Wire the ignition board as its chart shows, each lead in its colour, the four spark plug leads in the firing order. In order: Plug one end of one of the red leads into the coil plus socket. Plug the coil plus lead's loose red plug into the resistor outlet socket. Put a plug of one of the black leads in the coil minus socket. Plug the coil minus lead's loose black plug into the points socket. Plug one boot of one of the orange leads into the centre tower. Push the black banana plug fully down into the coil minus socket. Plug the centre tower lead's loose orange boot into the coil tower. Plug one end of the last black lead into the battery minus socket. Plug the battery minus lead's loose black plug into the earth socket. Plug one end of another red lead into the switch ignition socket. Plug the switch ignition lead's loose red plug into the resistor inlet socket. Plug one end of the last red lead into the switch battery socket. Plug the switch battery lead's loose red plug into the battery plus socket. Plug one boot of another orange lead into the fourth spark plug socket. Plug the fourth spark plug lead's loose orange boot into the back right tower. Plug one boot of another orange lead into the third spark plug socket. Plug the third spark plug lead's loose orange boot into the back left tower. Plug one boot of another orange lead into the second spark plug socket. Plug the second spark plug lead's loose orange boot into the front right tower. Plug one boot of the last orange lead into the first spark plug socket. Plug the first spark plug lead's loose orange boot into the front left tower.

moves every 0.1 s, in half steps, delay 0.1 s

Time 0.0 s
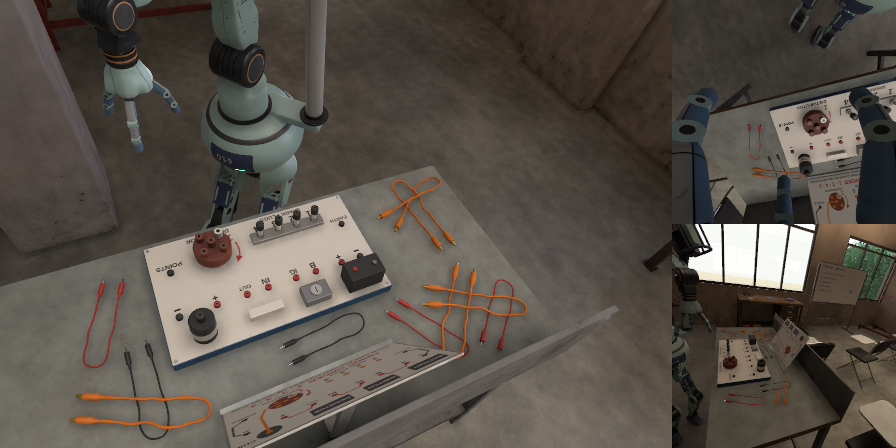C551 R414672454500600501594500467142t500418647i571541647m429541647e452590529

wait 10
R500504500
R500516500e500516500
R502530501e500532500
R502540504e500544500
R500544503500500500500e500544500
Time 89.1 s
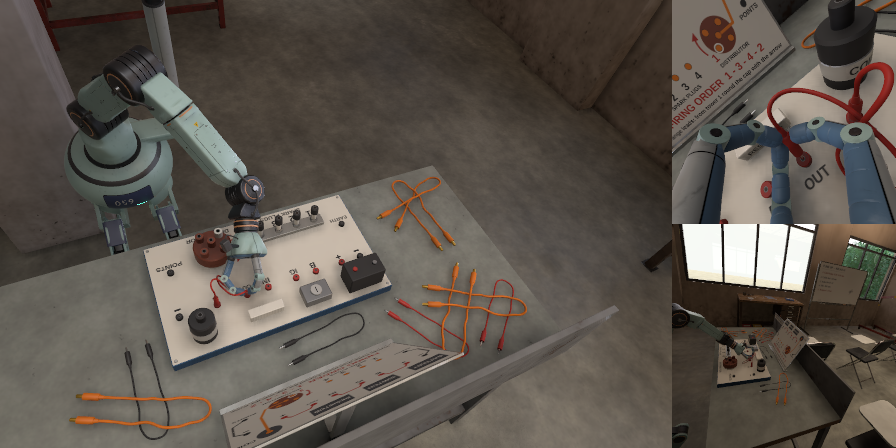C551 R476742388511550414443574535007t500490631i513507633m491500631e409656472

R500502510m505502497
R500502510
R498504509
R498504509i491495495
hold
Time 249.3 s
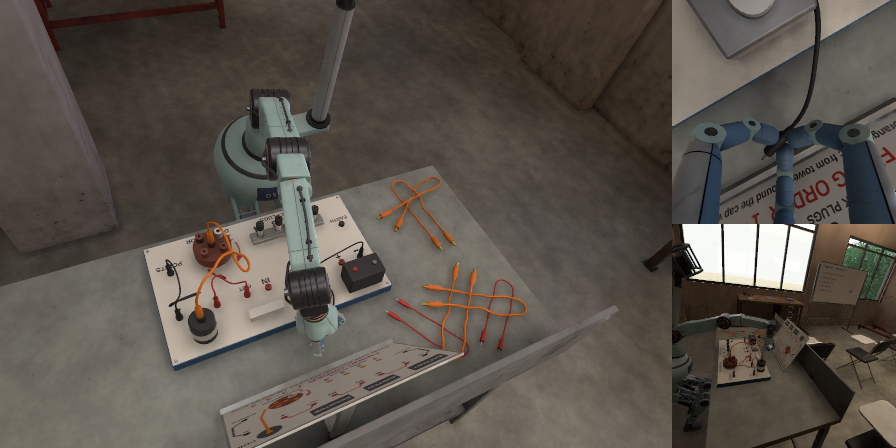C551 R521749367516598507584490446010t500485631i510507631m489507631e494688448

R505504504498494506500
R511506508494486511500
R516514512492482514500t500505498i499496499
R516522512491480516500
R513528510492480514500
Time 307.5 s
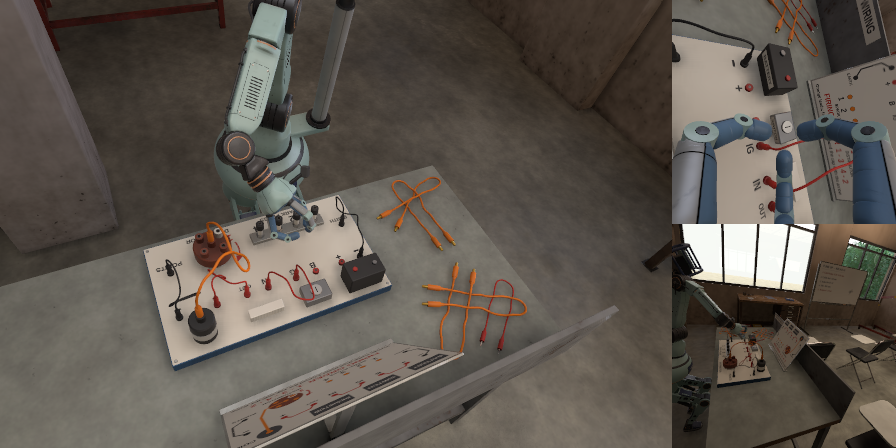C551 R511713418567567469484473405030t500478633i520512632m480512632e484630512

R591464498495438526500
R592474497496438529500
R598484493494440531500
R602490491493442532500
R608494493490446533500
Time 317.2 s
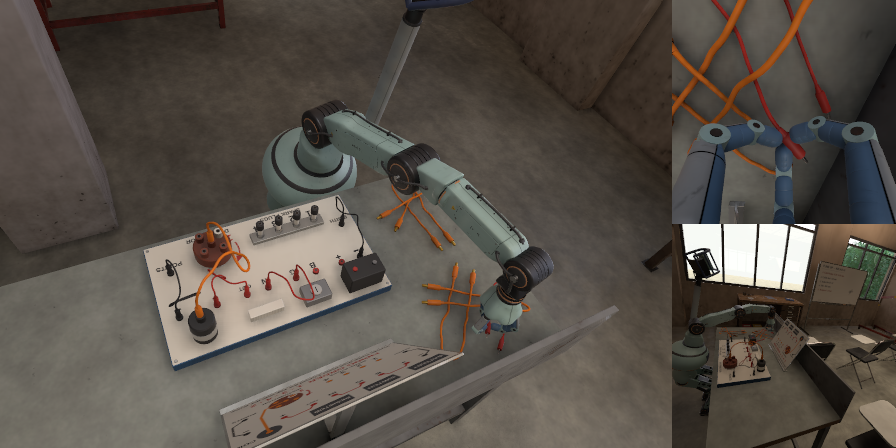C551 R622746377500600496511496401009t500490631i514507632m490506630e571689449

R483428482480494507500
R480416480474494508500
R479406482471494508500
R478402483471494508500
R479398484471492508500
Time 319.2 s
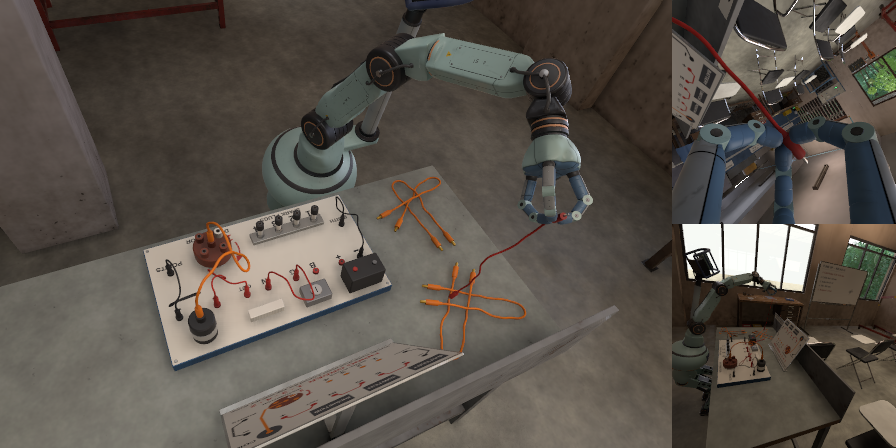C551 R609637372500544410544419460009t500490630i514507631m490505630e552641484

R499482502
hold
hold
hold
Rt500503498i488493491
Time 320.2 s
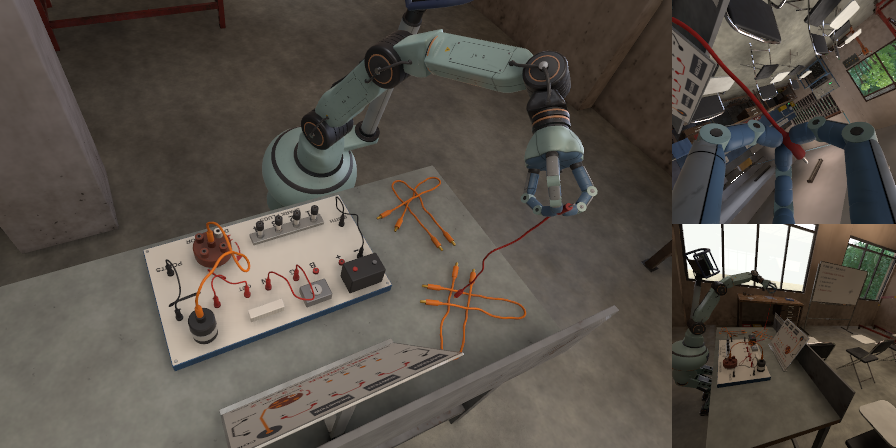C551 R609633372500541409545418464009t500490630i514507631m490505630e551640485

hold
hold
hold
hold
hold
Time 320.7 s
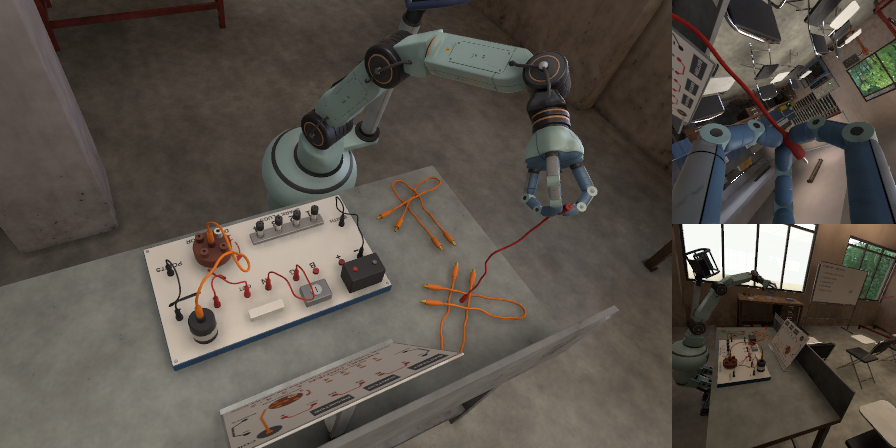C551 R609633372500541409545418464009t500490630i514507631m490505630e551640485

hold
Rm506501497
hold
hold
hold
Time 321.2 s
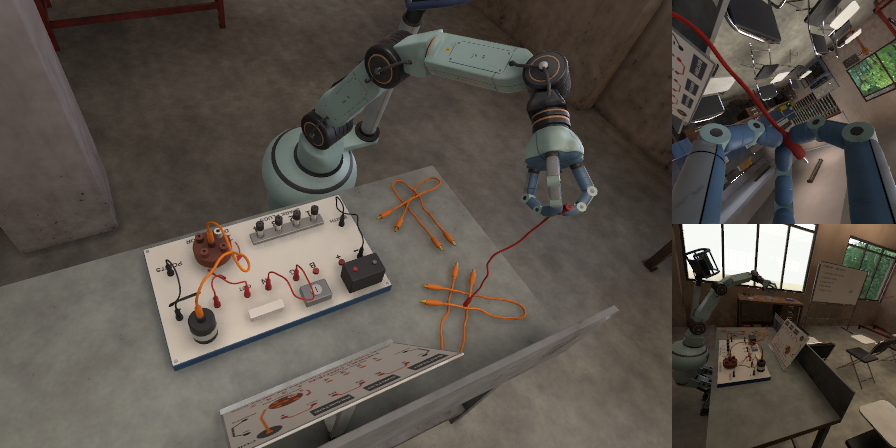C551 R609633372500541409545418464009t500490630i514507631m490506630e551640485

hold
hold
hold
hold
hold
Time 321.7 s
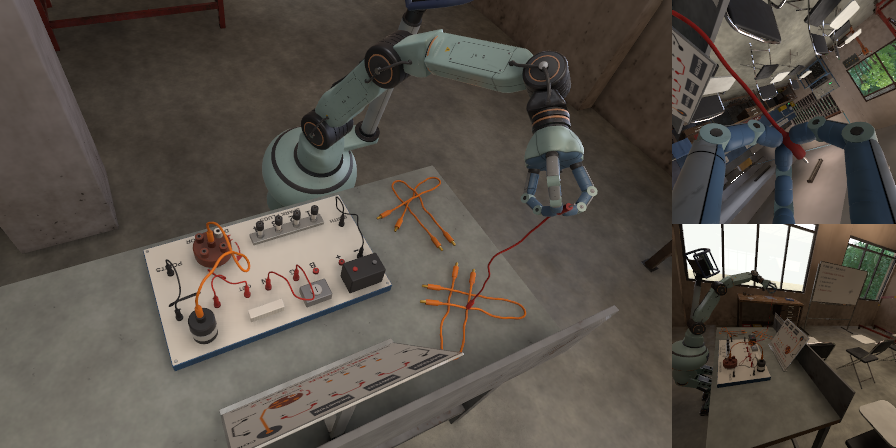C551 R609633372500541409545418464009t500490630i514507631m490506630e551640485

hold
hold
Rm505501498
hold
hold
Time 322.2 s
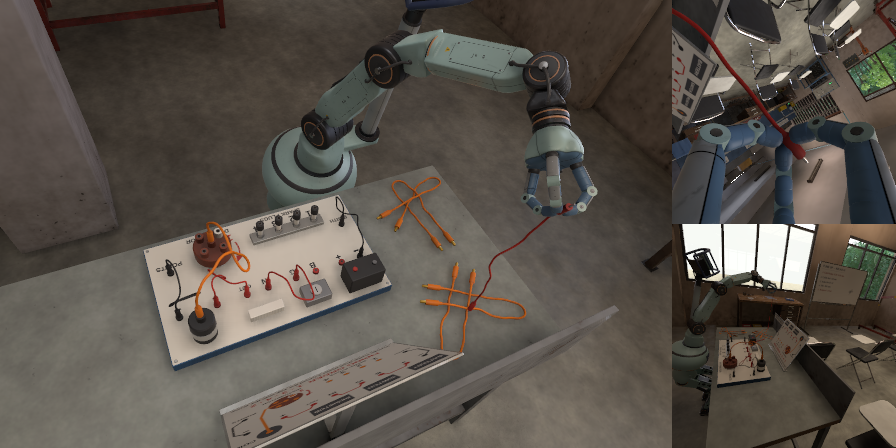C551 R609633372500541409545418464009t500490630i514507631m490506630e551640485

hold
hold
hold
hold
hold
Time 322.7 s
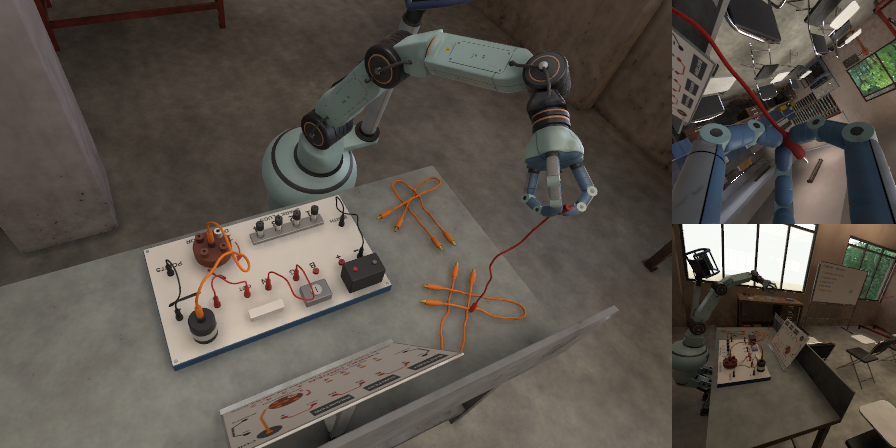C551 R609633372500541409545418464009t500490630i514507631m490506630e551640485

hold
hold
hold
hold
hold
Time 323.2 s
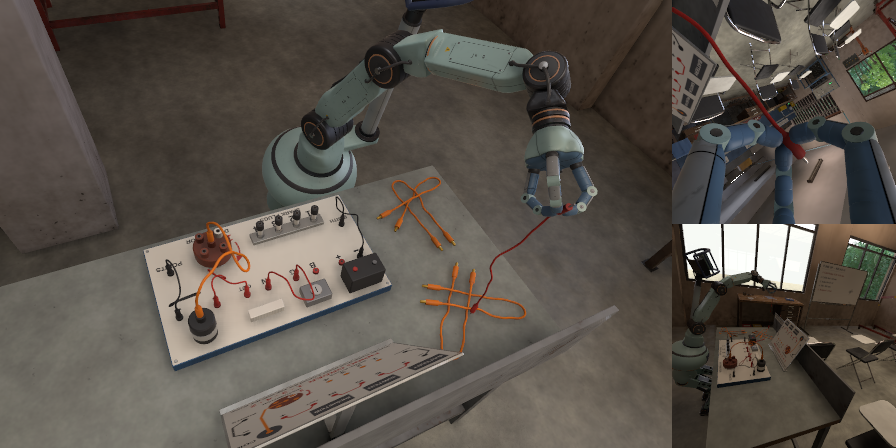C551 R609633372500541409545418464009t500490630i514507631m490506630e551640485

hold
hold
hold
B499500500
B490499499
B476498499
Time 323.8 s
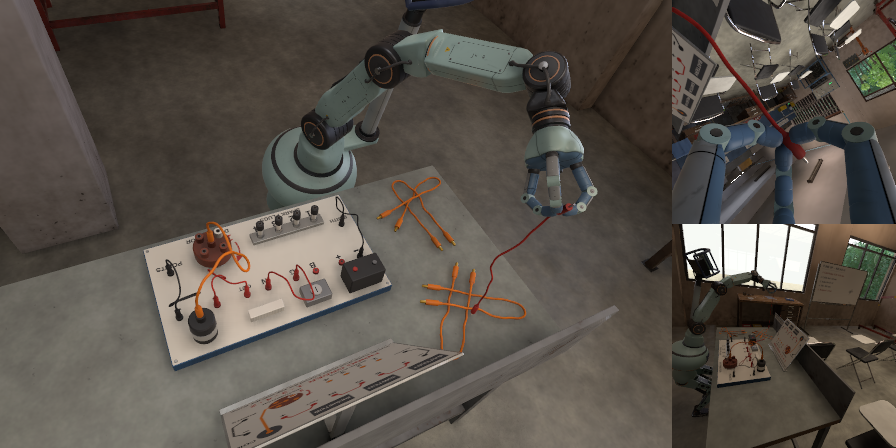C551 R609634372500541409545418463009t500490630i514507631m490506630e551640485

B461497498
R496492509 B452496497
B451496497
B458497498
B471498498
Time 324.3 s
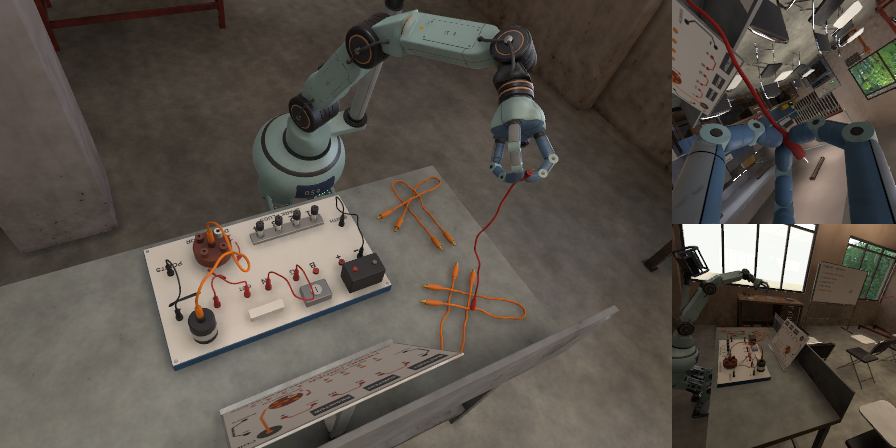C551 R596633392500541409544418463009t500490630i514507631m490506630e540640503

B487499499
hold
hold
hold
hold
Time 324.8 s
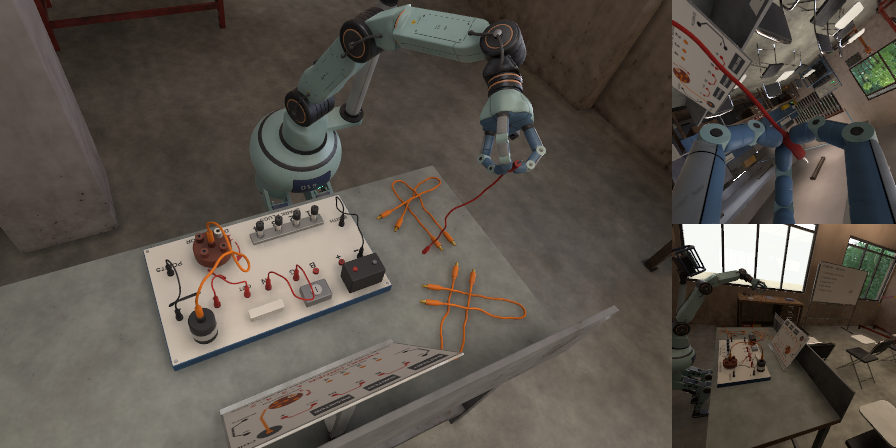C551 R594634395499541409544418463009t500490630i514507631m490506630e537640509

hold
Rt501503499i488493490m505502498
hold
Rt500506497i489495494m508496495
hold
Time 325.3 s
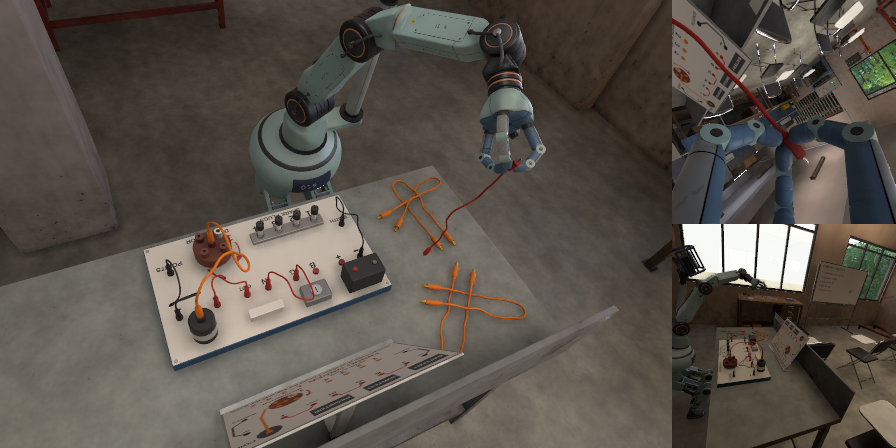C551 R594633396499541409544418463009t500490631i514507631m490506630e537640509

hold
hold
hold
hold
hold
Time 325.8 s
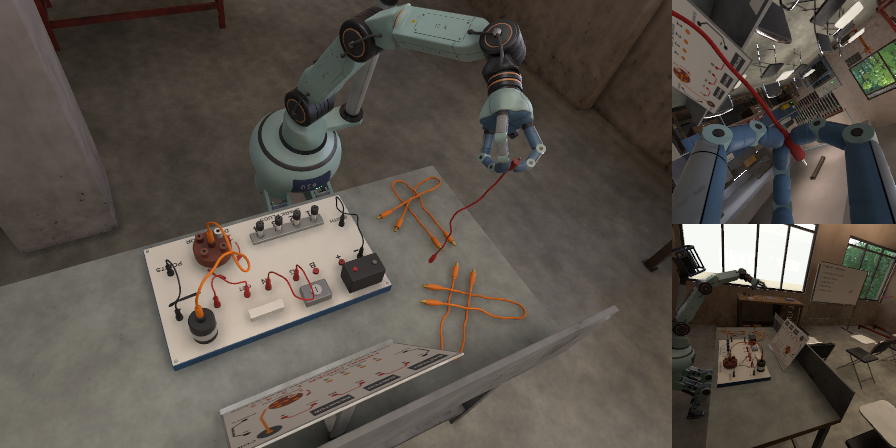C551 R593633396499541409544418463007t500491630i513509632m491502630e537640509

hold
R492500487
R483502472
R472506454
R463508440
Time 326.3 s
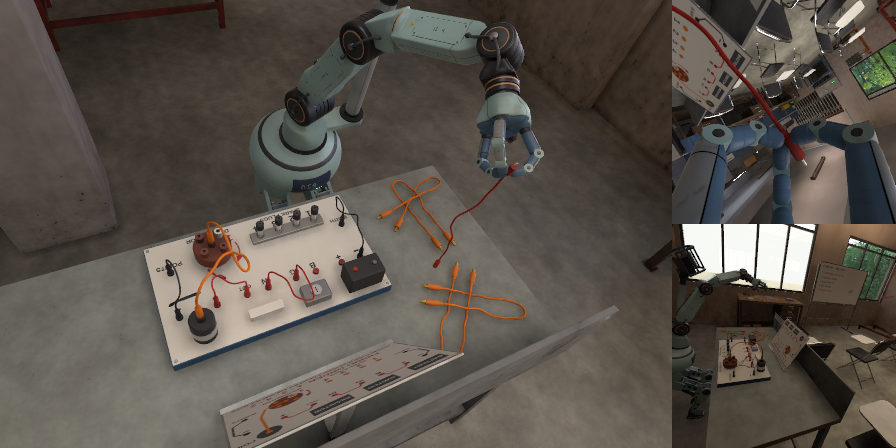C551 R591634392499541409544418463007t500491630i513509632m491502630e537641508

R459520432
R460534437
R468552453
R475566474500500503500
R478576493499498512500
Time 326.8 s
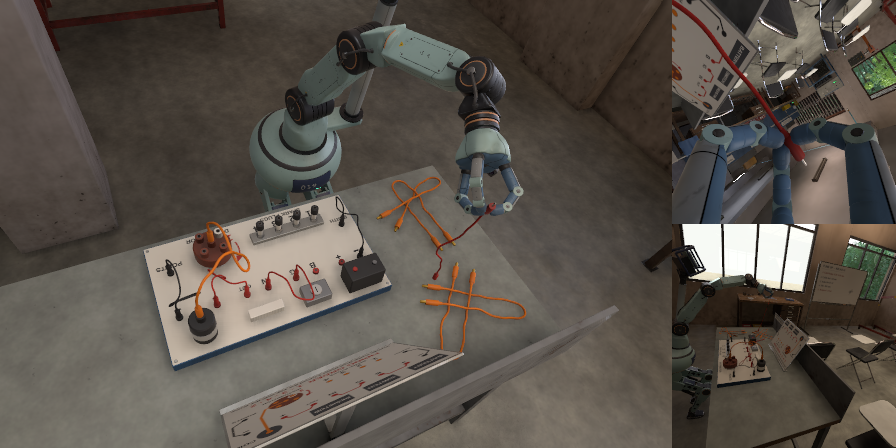C551 R581643376499541409544418463007t500491630i513509632m491502630e535644501

R478580509500496523500
R472576517502492537500
R467568520502490547500
R461562526505488556500
R458558529505486564500
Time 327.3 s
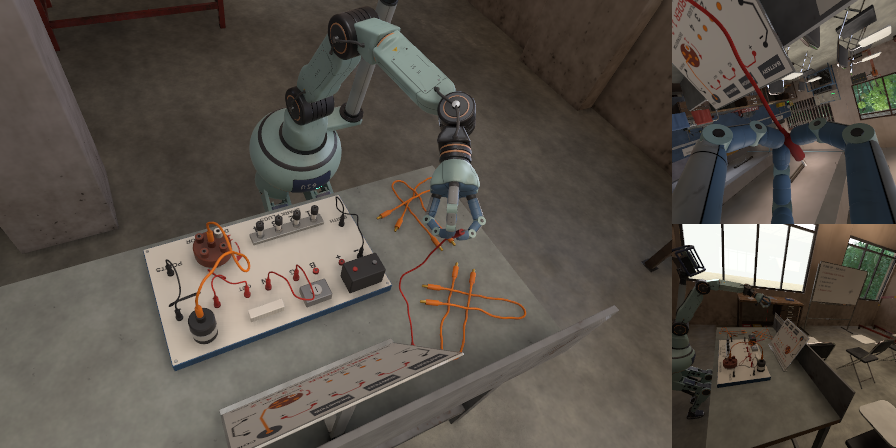C551 R573663379493540409570437467007t500492630i513509632m491502630e529639507

R456558529507484568500
R456558529507482568500
R454556528508482566500
R456556529508482566500
R456558529508482566500
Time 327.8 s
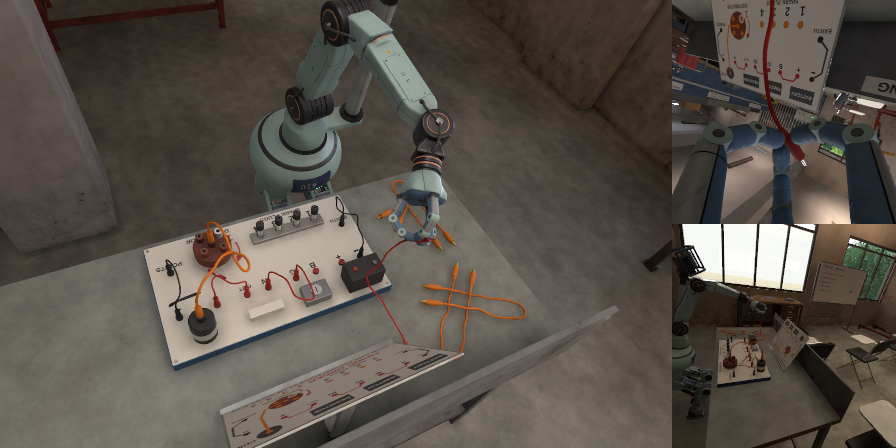C551 R560679387483537409598494480007t500492630i513509632m491502630e524635513

R454556528509482564500
R454556528510480563500
R451556528511480566500
R449554532511480566500
R449554532512478564500
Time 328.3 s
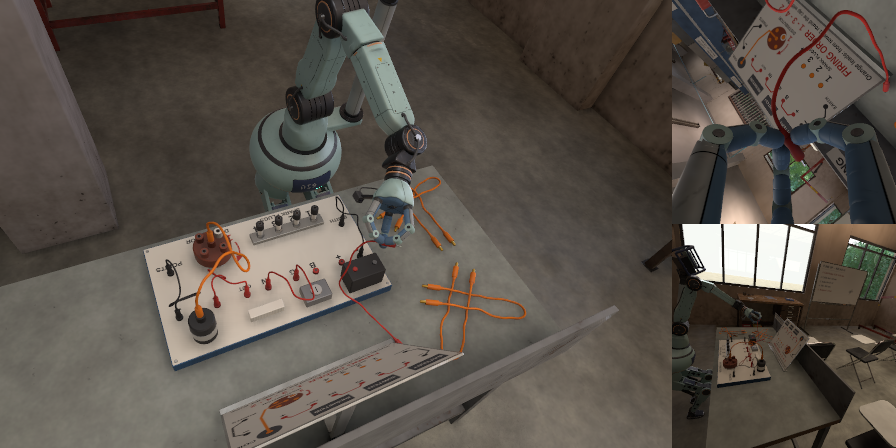C551 R547694395479533408584554500007t500492630i513509632m491502630e521633517

R446554532513478562500
R446556532513478562500i489492493
R446558532515478564500
R444558531516478562500
R446560525517476560500
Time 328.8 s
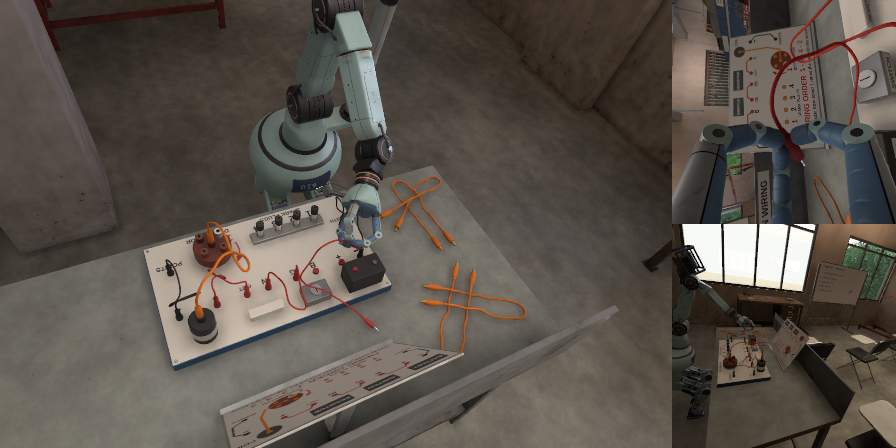C551 R533710404480532407535590524007t500492630i513509632m490502630e518631520

R450562517517476560500
R451568508518476559500
R456570502518478553500
R465568496515482544500
R474564495512486534500
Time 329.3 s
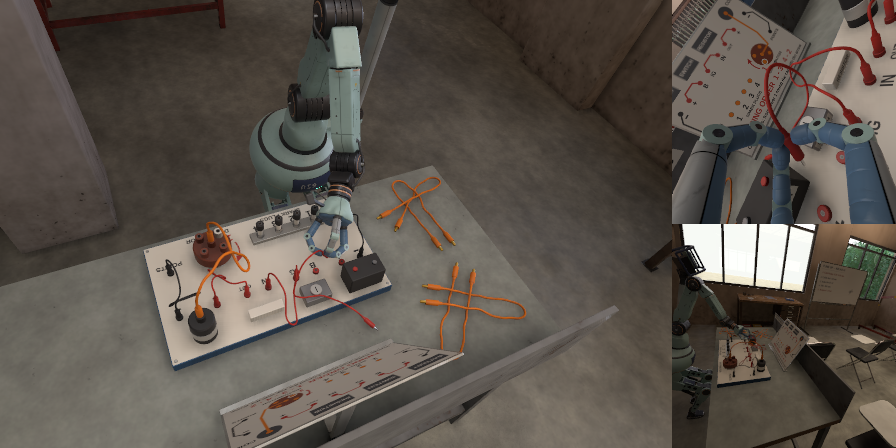C551 R520728407483537409477589540007t500492630i513509632m490502630e518633514

R485552496507490520500
R493540500503494510500
R497524500
R500516500
hold
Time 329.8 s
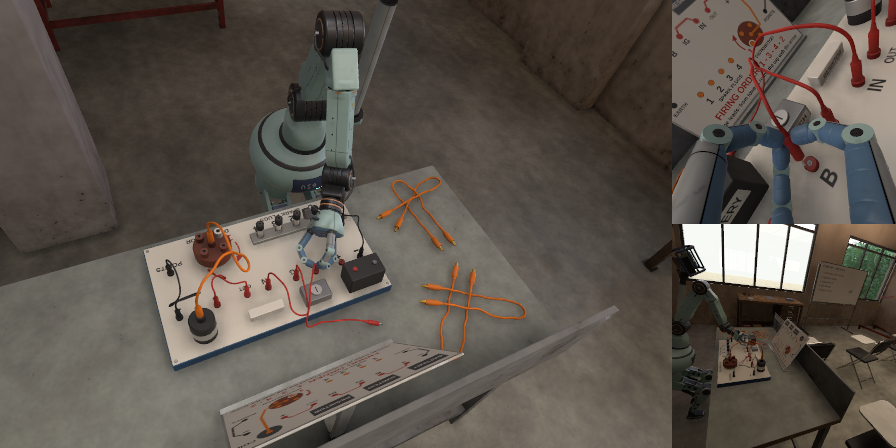C551 R517739407483539409463583542007t500492630i513509632m490502630e520638504

R500502500t500504498i489491492m508501496
hold
hold
hold
hold
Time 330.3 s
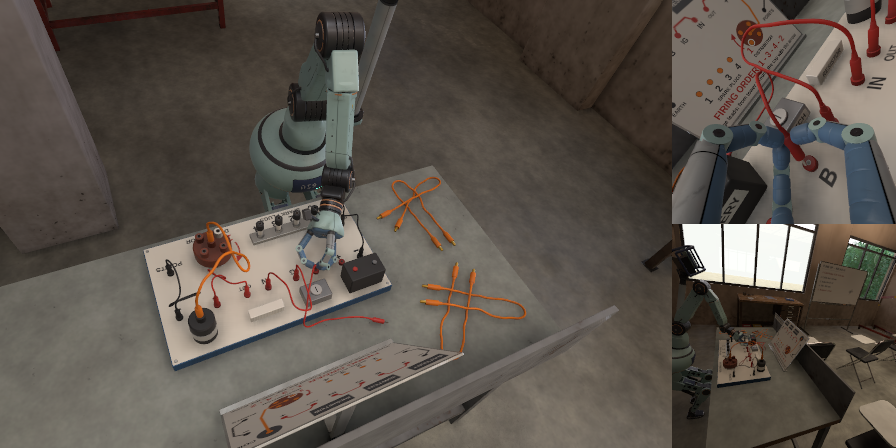C551 R517740407483539409463583542007t500492631i513508632m491502630e520639503

hold
hold
hold
hold
hold
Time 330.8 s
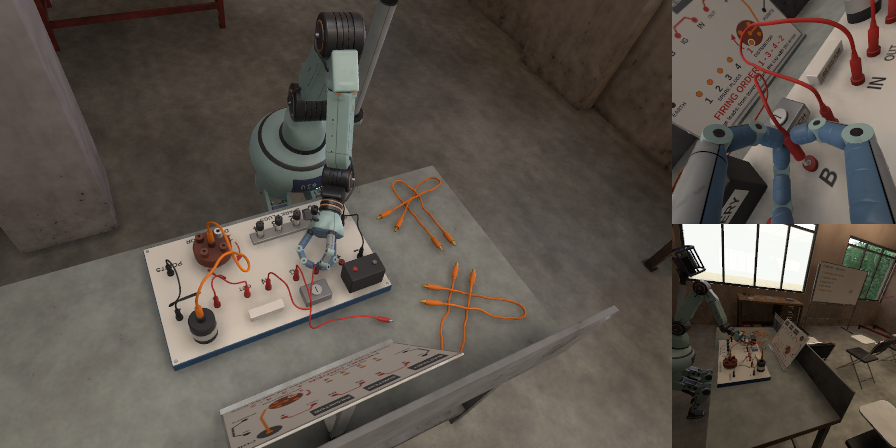C551 R517740407483539409463583542007t500492631i513508632m491502630e520639503

hold
hold
hold
hold
hold
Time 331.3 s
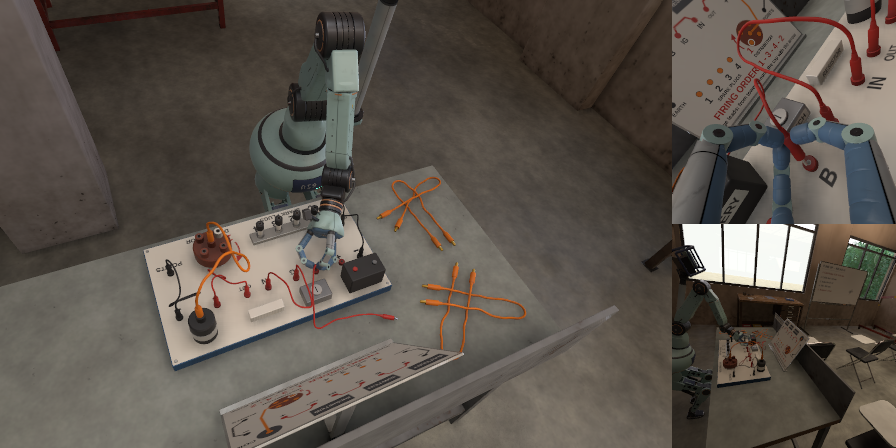C551 R517740407483539409463583542007t500492631i513508632m491502630e520639503

hold
hold
Ri488493491
hold
hold
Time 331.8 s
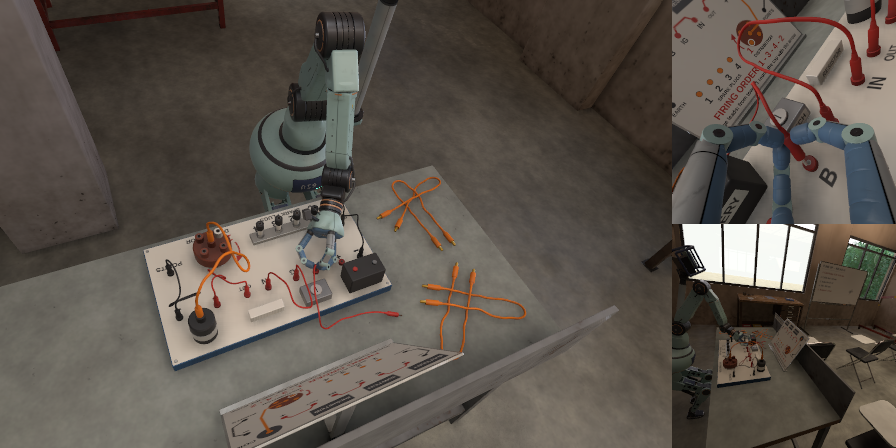C551 R517740407483539409463583542007t500492631i513508632m491502630e520639503

hold
hold
hold
hold
hold
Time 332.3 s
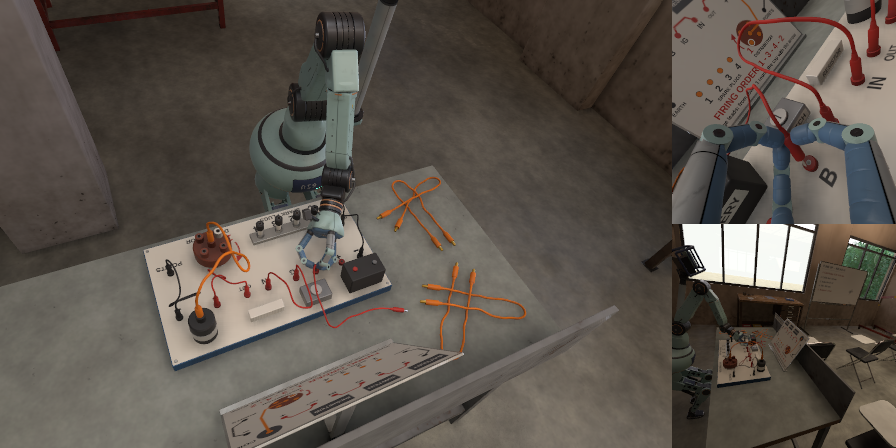C551 R517740407483539409463583542007t500492631i513509632m491502630e520639503

hold
hold
hold
hold
hold
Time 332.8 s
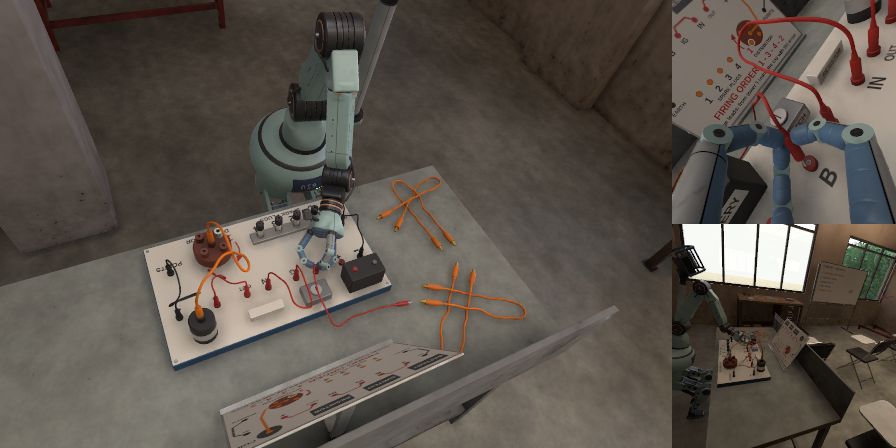C551 R517740407483539409463583542007t500492631i513509632m491502630e520639503

hold
hold
hold
hold
hold
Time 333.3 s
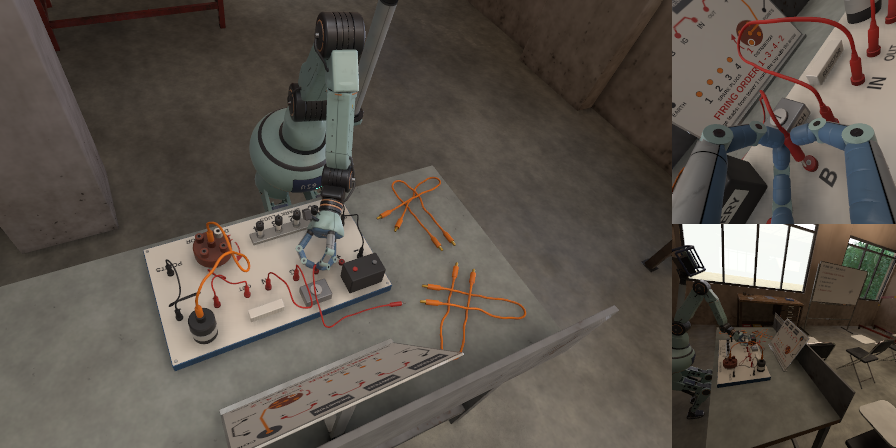C551 R517740407483539409463583542007t500492631i513509632m491502630e520639503

hold
hold
hold
hold
hold
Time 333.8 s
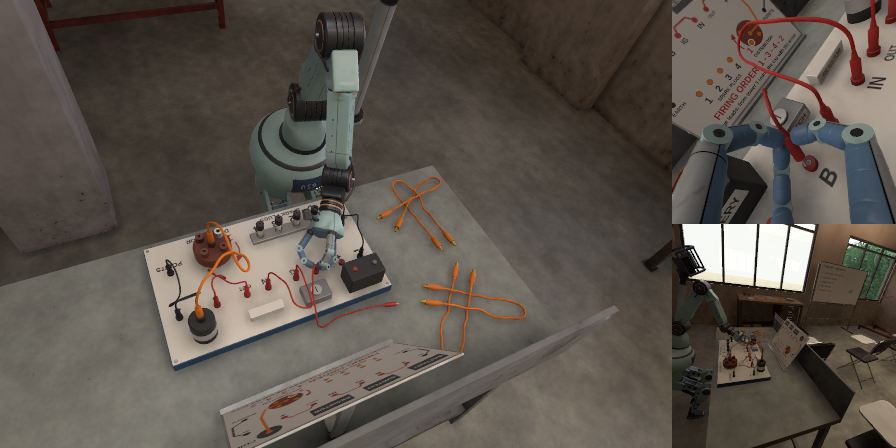C551 R517740407483539409463583542007t500492631i513509632m491502630e520639503

hold
hold
hold
hold
hold
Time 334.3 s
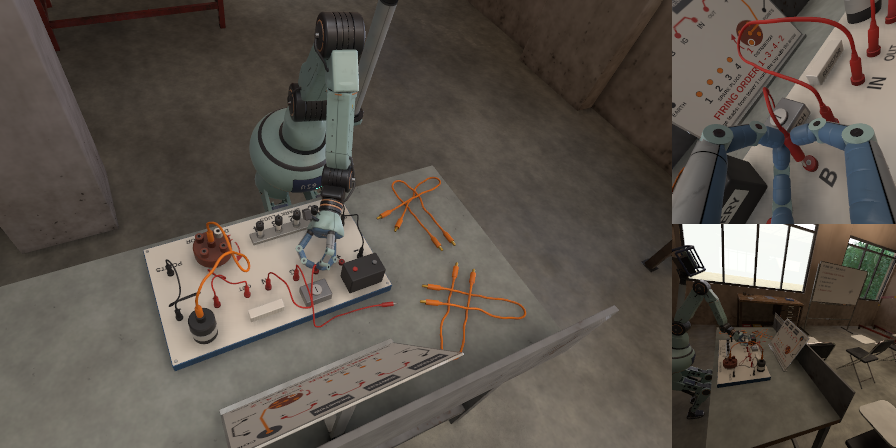C551 R517740407483539409463583542007t500492631i513509632m491502630e520639503

R499500502499500504500
R499500502496500509500
R497502500494500511500
R498504499493500510500
R500506497
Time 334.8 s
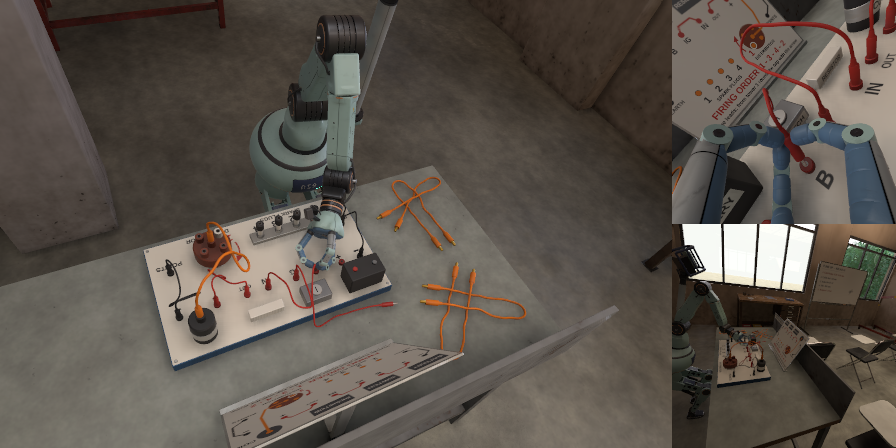C551 R516740407481535408458582539007t500492631i513509632m491502630e521640501

R501508496
R501508496t500503498i489492492m508500495
R501508498
R501504498
hold
